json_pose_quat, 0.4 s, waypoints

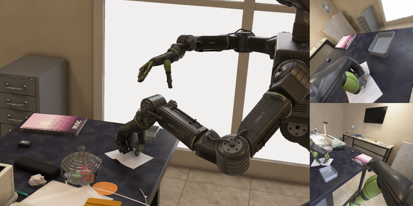R 530 -120 138, 0 55 -83, 88 40 27, 96, tips 15 -12 123, 21 106 124, 4 106 125, -13 107 122, -28 104 102. L 515 248 14, -1 -3 -100, -84 54 -1, 16, tips 15 -33 123, 21 -64 124, 4 -64 124, -12 -61 122, -28 -62 110. Camera 130 1742 756, 20 -92 -35, -97 -23 4
{"right": {"position": [0.530, -0.120, 0.138], "rotation": [0.147, -0.487, -0.825, -0.248], "gripper": 0.096, "thumb": [0.015, -0.012, 0.123], "index": [0.021, 0.106, 0.124], "middle": [0.004, 0.106, 0.125], "ring": [-0.013, 0.107, 0.122], "little": [-0.028, 0.104, 0.102]}, "left": {"position": [0.515, 0.248, 0.014], "rotation": [0.013, 0.477, -0.879, 0.011], "gripper": 0.016, "thumb": [0.015, -0.033, 0.123], "index": [0.021, -0.064, 0.124], "middle": [0.004, -0.064, 0.124], "ring": [-0.012, -0.061, 0.122], "little": [-0.028, -0.062, 0.110]}}

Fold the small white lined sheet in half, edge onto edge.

{"right": {"position": [0.531, -0.120, 0.138]}, "left": {"position": [0.514, 0.249, 0.020], "rotation": [0.017, 0.481, -0.876, 0.004], "gripper": 0.000, "thumb": [0.019, -0.060, 0.113], "index": [0.021, -0.049, 0.120], "middle": [0.004, -0.056, 0.122], "ring": [-0.012, -0.059, 0.122], "little": [-0.028, -0.061, 0.110]}}
